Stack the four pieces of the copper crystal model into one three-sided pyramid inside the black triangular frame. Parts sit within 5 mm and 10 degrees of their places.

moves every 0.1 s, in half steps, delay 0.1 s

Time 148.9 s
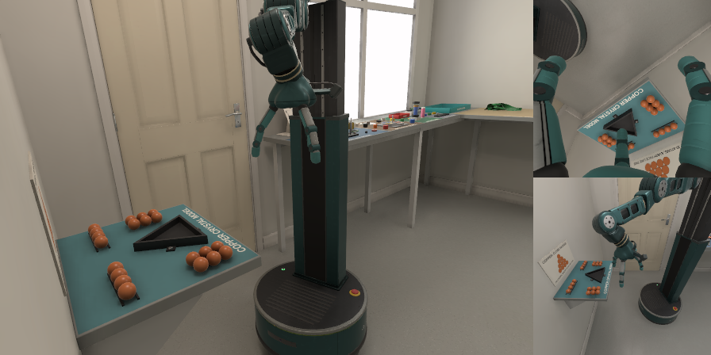C518 R512539419500600500443500418148t500416653i573542653m427542653e511460467

hold
R500494500
R500480500e500480500
R500462500e500464500
R500450500e500450500
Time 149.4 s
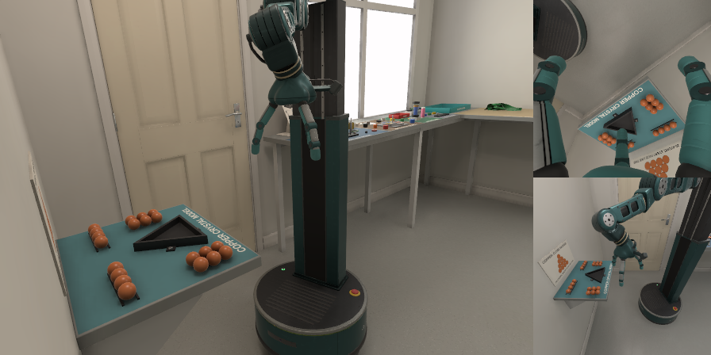C518 R512536419500600500443500418148t500416653i573542653m427542653e511459466

R501450502e500450500
R501454502e500452500
R500464500e501466502
R500482500e501484502
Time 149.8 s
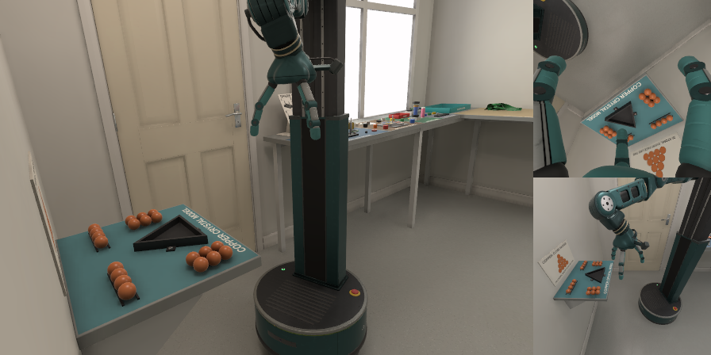C518 R512526419500600500443500418148t500416653i573542653m427542653e511449466

hold
hold
hold
hold
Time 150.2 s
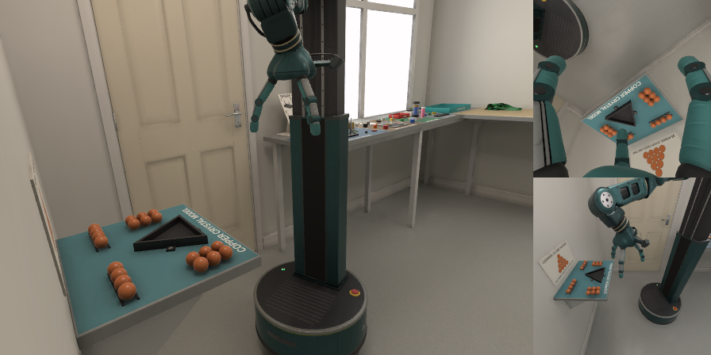C518 R512525419500600500443500418148t500416653i573542653m427542653e511447467

Rt500502500i498499500m502499500
R499496498t500508500i493496500m507496500
Rt500512500i490494500m510494500
Rt500511500i490494500m510494500
Rt500508500i491495500m509495500
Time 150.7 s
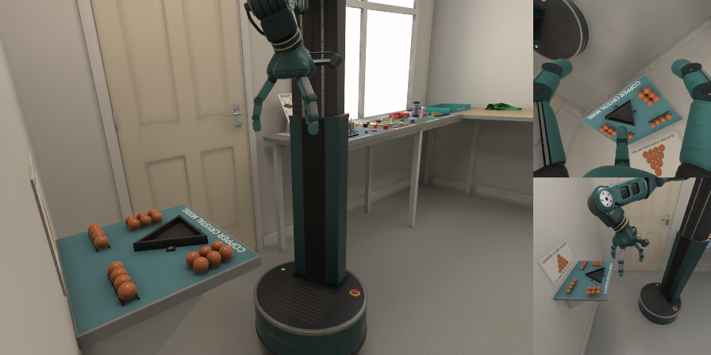C518 R512525419500600500443500418132t500425653i564537653m436537653e511447467

Rt500505500i491495500m509495500
Rt500505500i491495500m509495500
Rt500506500i491495500m509495500
Rt500507500i491495500m509495500
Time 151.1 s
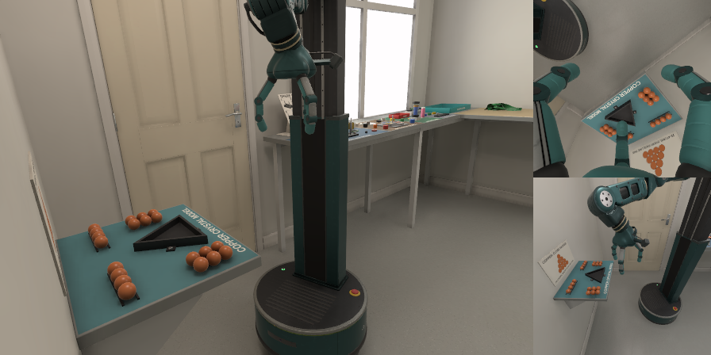C518 R512525419500600500443500418111t500433653i554531653m446531653e511447467

R502504499t500508500i490494500m510494500
R507510496498502501500t500508500i490494500m510494500
R515516494497504504500t500508500i490494500m510494500
R523524492496504505500t500508500i490494500m510494500
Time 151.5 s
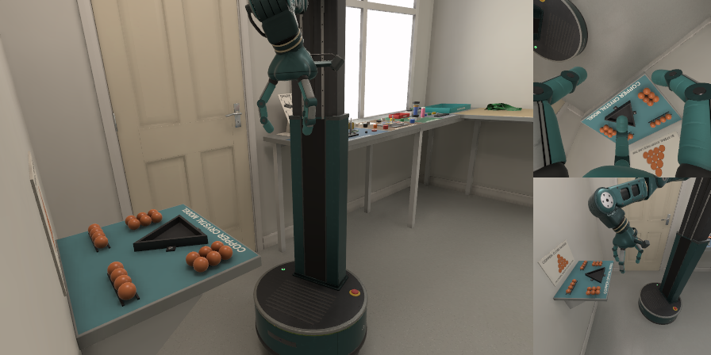C518 R512526418499600499443499418088t500443653i543525653m457525653e512448467

R529532491497504506500t500508500i489494500m511494500
R535538490497506506500t500509500i490494500m510494500e525560512
R543542490495508507500t500512500i495497500m505497500e530566513
R548548492492510507500t500512500i496498500m504498500e533566514
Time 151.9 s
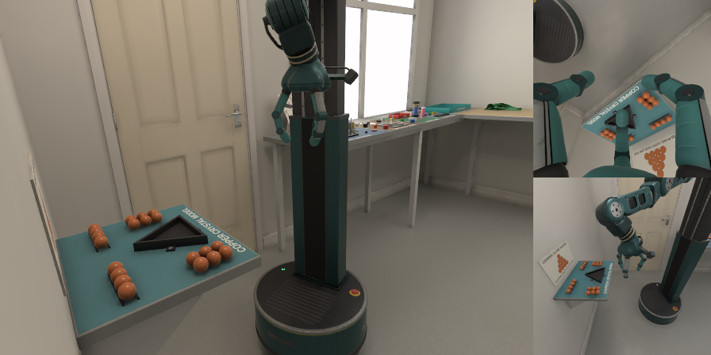C518 R519533417495600497440494420063t500453653i531518653m469518653e516455467

R555552497492510507500e537572521
R561556503492512507500t500506498i490494497m510494497e539578529
R567556509492514507500t500502500i499500500m501500500e542580539
R571556518491514505500t500503500e542584548
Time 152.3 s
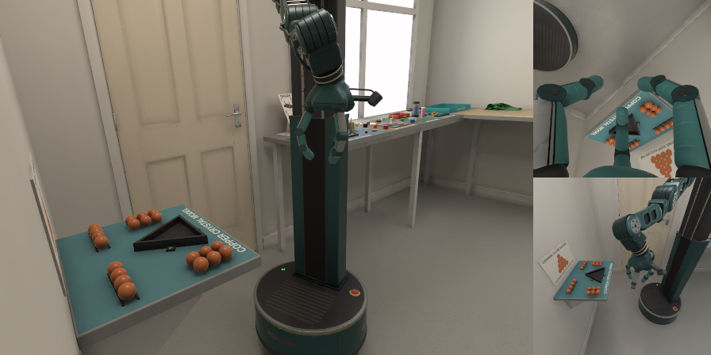C518 R530543416489599492434487426047t500464652i525515652m475515652e523469472

R574556531490514503500e540588553
R575554541490516503500t500502500e537590564
R576550552491516500500
R575546562493516499500
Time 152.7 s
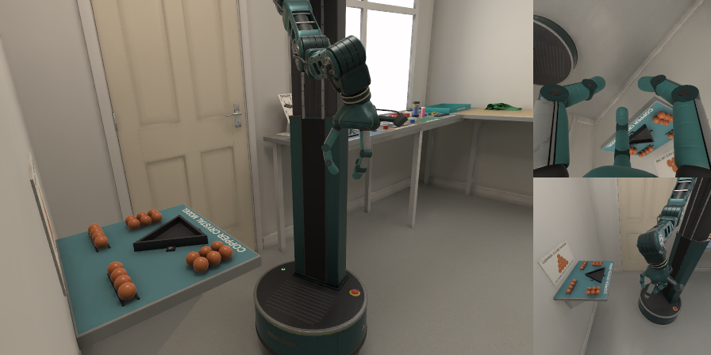C518 R545555423485598488427481435049t500466653i528516653m472516653e532486482

R571542573492516498500
R566536580494516497500
R562532589495516496500
R556524595496516493500
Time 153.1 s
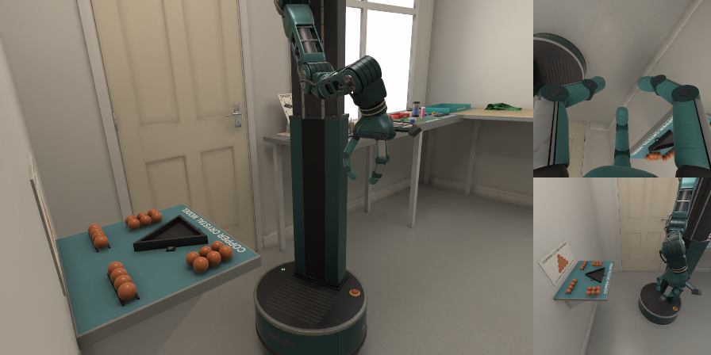C518 R560563438485598485420479444050t500466653i528516653m472516653e537503499

R550518600498516492500
R543510600500516491500
R536504599500514491500
R528500598500512491500
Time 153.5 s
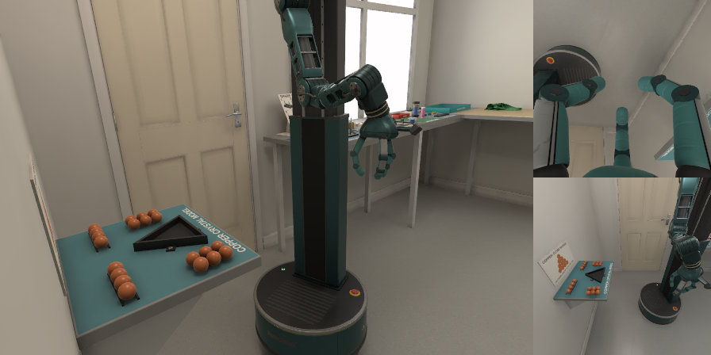C518 R570566458488598485413483454050t500466653i528516653m472516653e537514518

R522496595502510492500
R517492591504510491500
R513488582504508491500
R508488573503508494500
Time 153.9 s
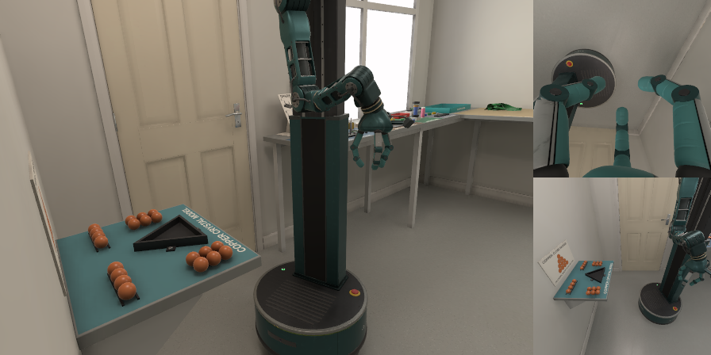C518 R574565478493599487409489461050t500466653i528516653m472516653e533519534

R505488563503506494500
R504488553503506494500
R502490542
R501494531503502496500
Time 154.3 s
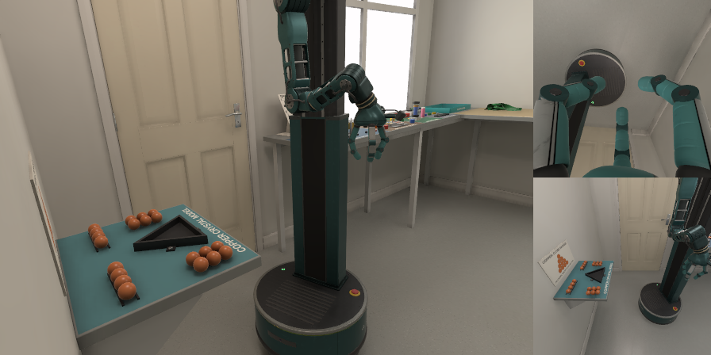C518 R575562490497599489407493465050t500466653i528516653m472516653e528521544

R501496518
hold
hold
R500500500
hold
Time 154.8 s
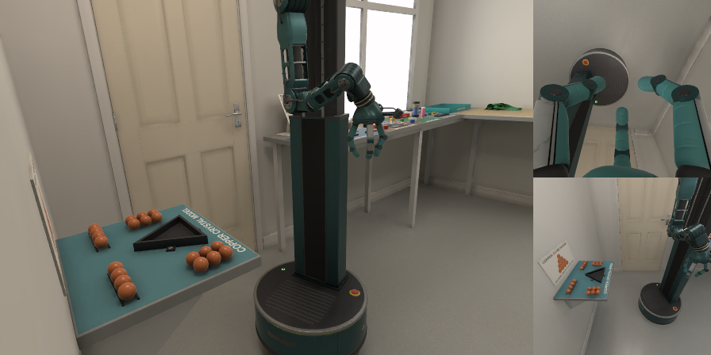C518 R576562493498599490406495465050t500466653i528516653m472516653e527521547

hold
B504500496
B511500488
B522500477
R495502496 B532499467
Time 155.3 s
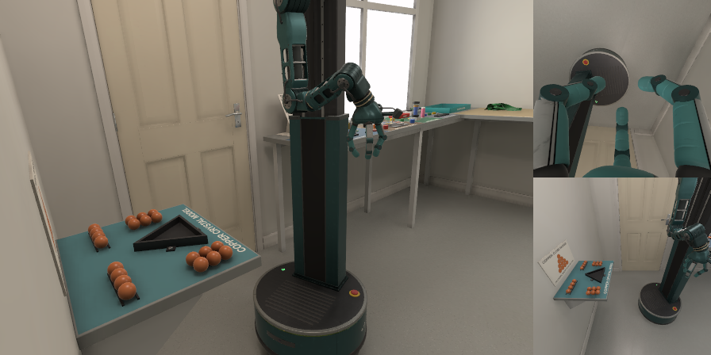C518 R574561492498599489406495466050t500466653i528516653m472516653e525521546

B541498457
R493502493502502499500 B549498449
R495500496 B557497444
B563496437
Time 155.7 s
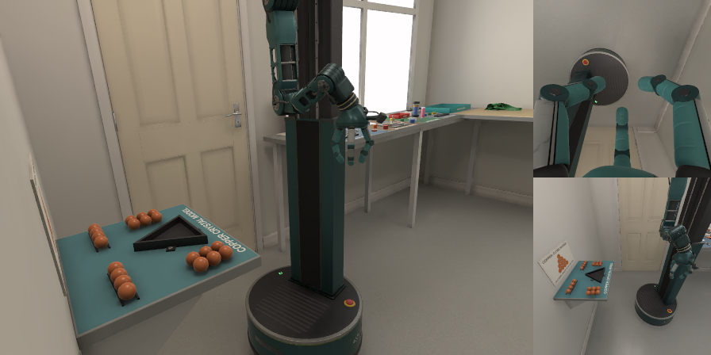C518 R555562475497599490403495478050t500466653i528516653m472516653e514521535

B567496431
B570495429
B573495426
B574495425
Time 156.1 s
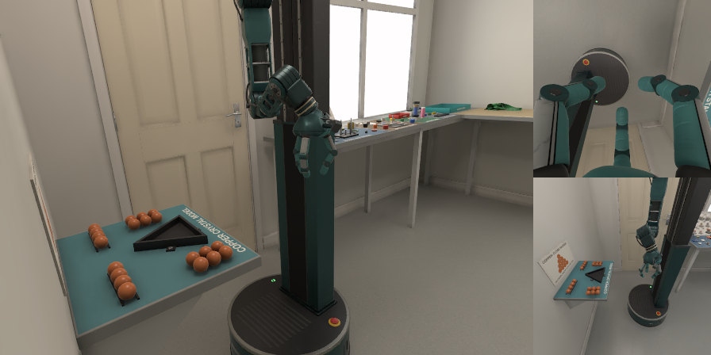C518 R520562453495599491400495497050t500466653i528516653m472516653e491521519

B572495428
B569495429
B566496433
B561496440
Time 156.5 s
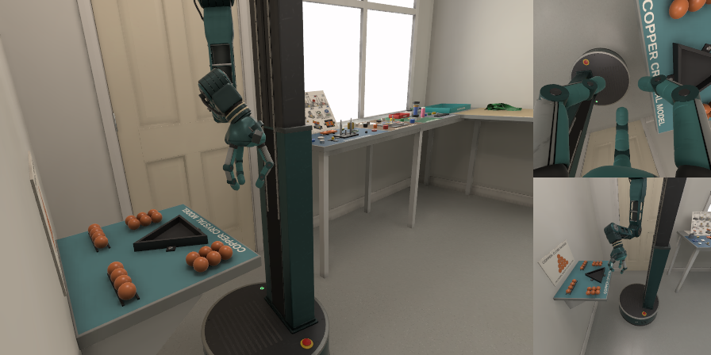C518 R477562436494600492402495518050t500466653i528516653m472516653e462521507

B554497446
B546497453
B537498463
B528498473
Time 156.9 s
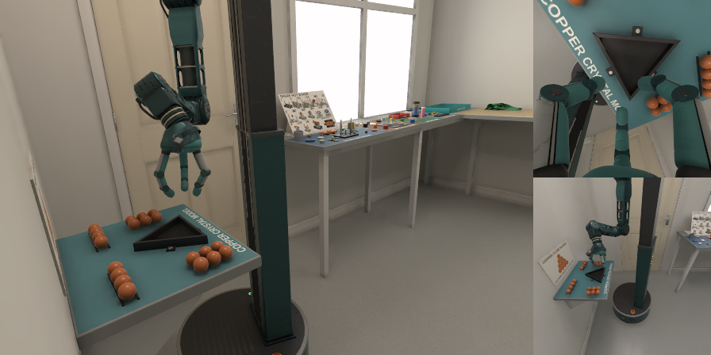C518 R442562429493600493406495534050t500466653i528516653m472516653e439521502

B518499484
B508499493
R506500500
hold
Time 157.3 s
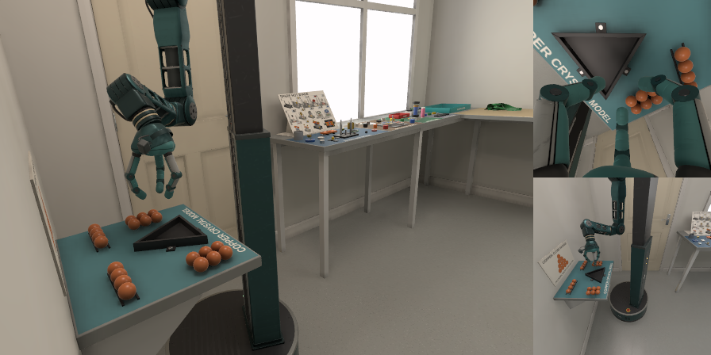C518 R429562428492600494408495539050t500466653i528516653m472516653e430521501

hold
hold
hold
hold
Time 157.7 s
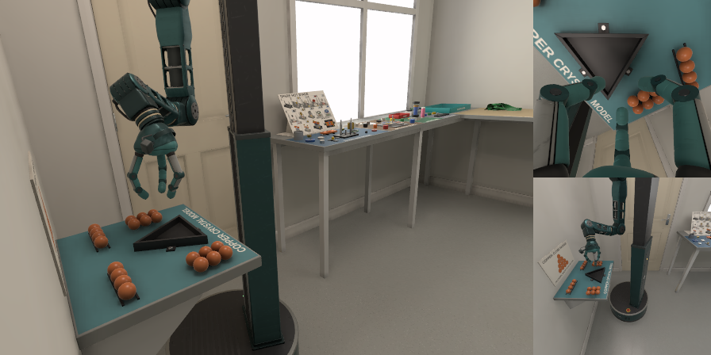C518 R430562428492599494408495539050t500466653i528516653m472516653e431521501

hold
R502498501
hold
hold
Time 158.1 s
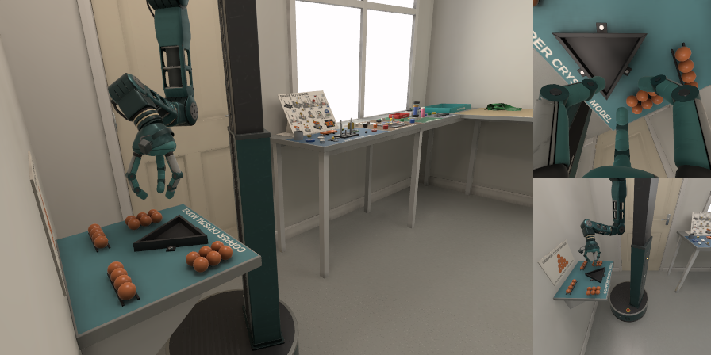C518 R430562428492599494408495539050t500466653i528516653m472516653e431521501

R474510496 B500500500
R446522490
R418534487
R400540484502502501500
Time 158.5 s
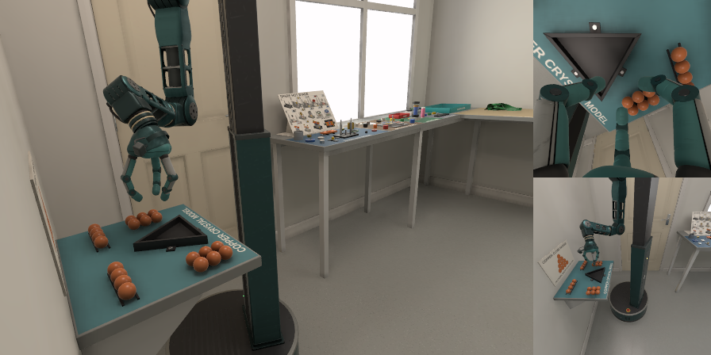C518 R425564428492599494408495539050t500466653i528516653m472516653e430521500

R391544485
R393542485499500502500
R409536489
R429526491
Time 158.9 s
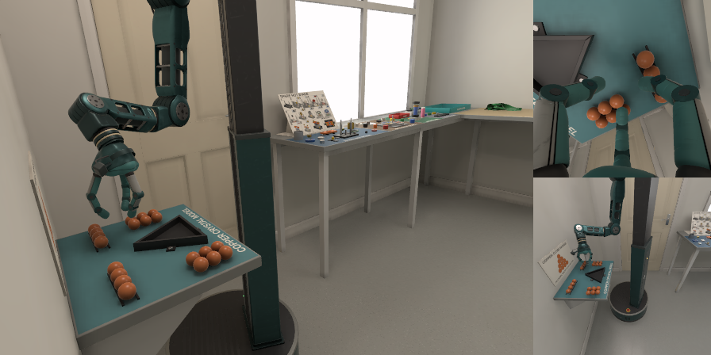C518 R404572425492600494408495540050t500466653i528516653m472516653e424520492

R461514497
R485504499
hold
hold
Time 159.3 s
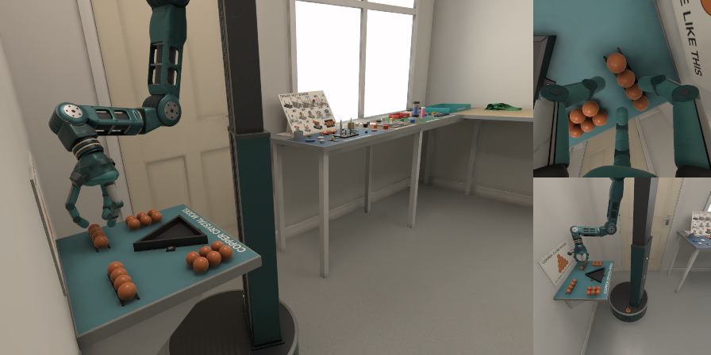C518 R394576424492599494408495540050t500466653i528516653m472516653e420519489

hold
hold
R500508500
R501516498498502499500
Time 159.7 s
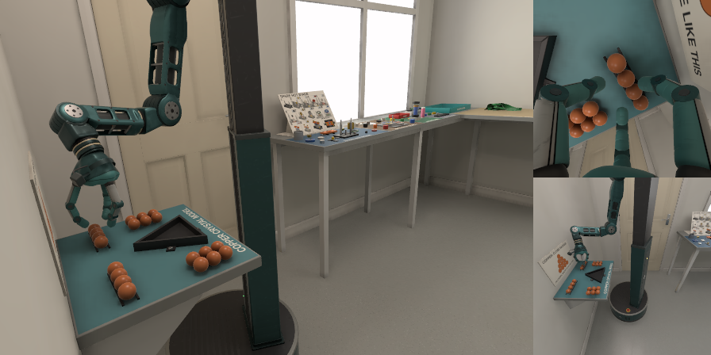C518 R394576424491599494408495540050t500466653i528516653m472516653e420519489

R501526498
R499528497
R498530499
R498526499
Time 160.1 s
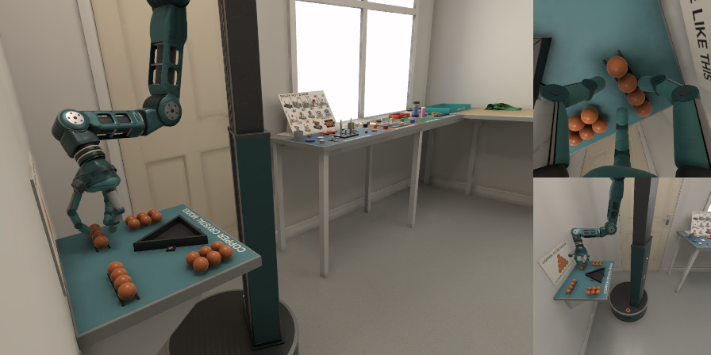C518 R394580423492599493409495540050t500466653i528516653m472516653e420519489

R498522499
R499514497500500500500t500503500i497498500m503498500
R498510499t500505500i495497500m505497500
Rt500505500
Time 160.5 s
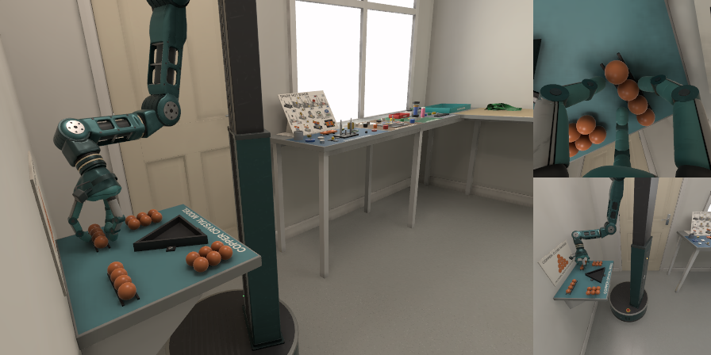C518 R394585423492599493409495540049t500467652i528516653m472516653e420519488

R500502500t500505500i495497500m505497500
Rt500505500i500500499m505497500
Rt500505500i500500499m505497500
Rt500506500m505497500
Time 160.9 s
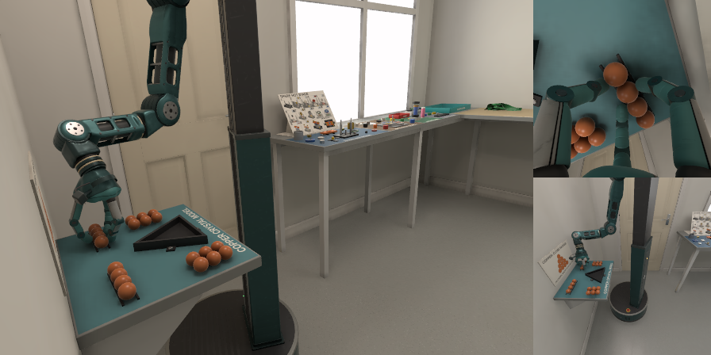C518 R394586423492599493409495540039t500473653i525515653m478513653e419519488

Rt500506500m505497500
Rt500506500m505497500
Rt500506500m506497500
Rt500506500m506497500
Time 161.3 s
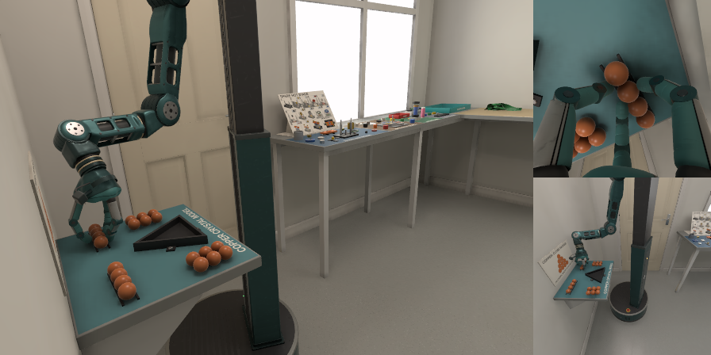C518 R394586423492599493409495540031t500479653i527515653m483510653e419519488

Rt500506500m506497500
Rt500506500m501499499
Rt500503499i495497499m506497497
Rt500506496i490494497m510494494
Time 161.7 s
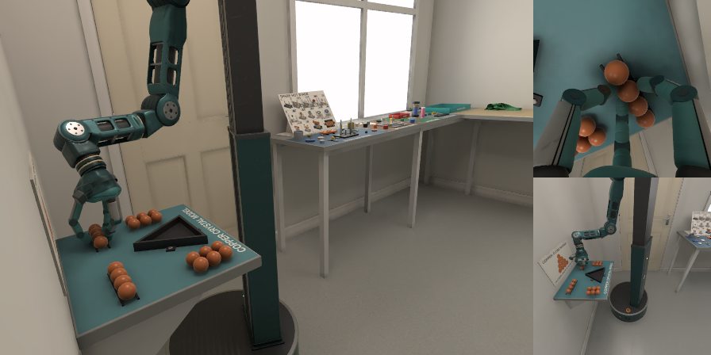C518 R394586423492599493409495540025t500485654i527516653m486508654e419519488

Rt500507495i486492495m514492493
Rt500506496i489494495m511494494
Ri489494496m510495495
Rt500505498i488494496m510495495
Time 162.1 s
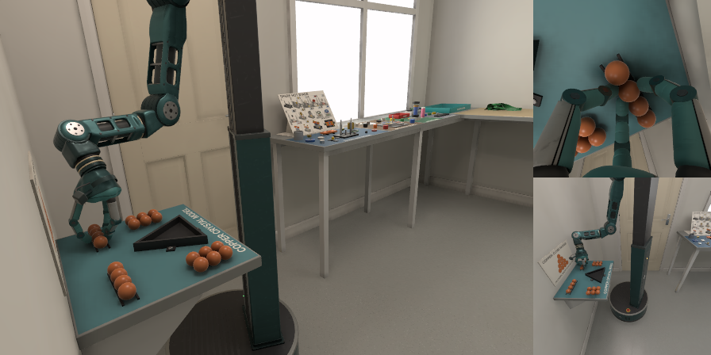C518 R394586423492599493409495540022t500486652i527515653m488507653e419519488

R500498500m510496495
R500488500
R504476501m510496495
R516464501501500496500m510496495
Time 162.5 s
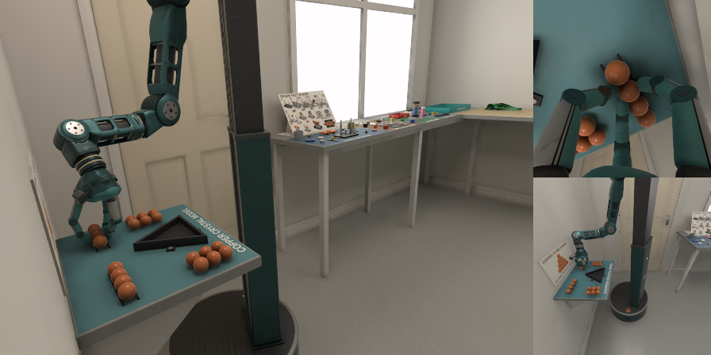C518 R394585423492599493409495540023t500486652i527515653m488507653e420519488

R538462500505500491500m510496495
R568466499509500484500m510496495
R592476501513500481500m510497495
R609482501516500478500m510497495
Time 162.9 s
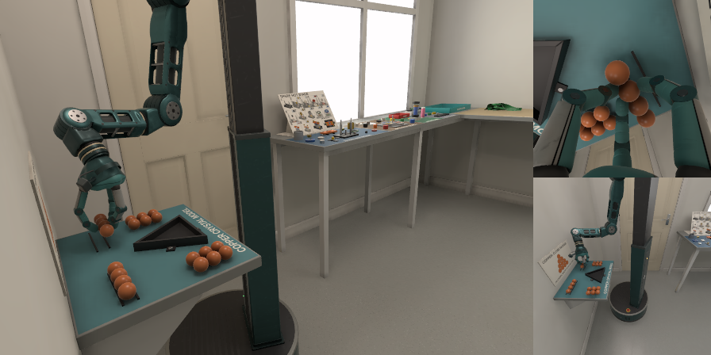C518 R401578423497600497409499540023t500486652i527515653m488507653e421519488

R616486501517500474500i486493495m511496494
R618486501519498475500t500507497i485492494m513496494
R615490503519498475500t500508496i484491493m514495493
R609494503518500477500m514495493
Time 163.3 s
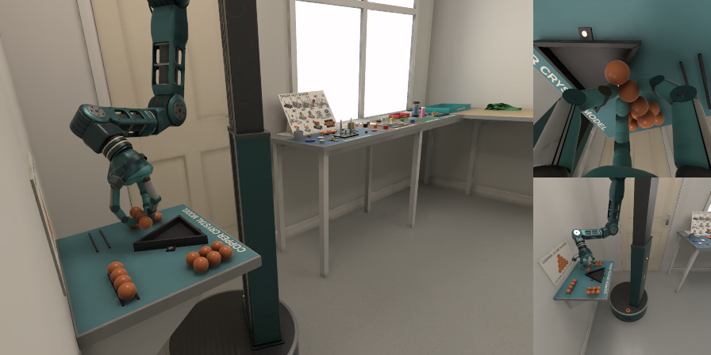C518 R425574424513599509409509540022t500486652i527515653m488507653e425519487

R594500502518500479500i485492494m514495493
R567508501513500485500i485492494m514496493
R540512501508500490500t501507497i485492494m514496493
R516510501t501505497i487493495m512497494
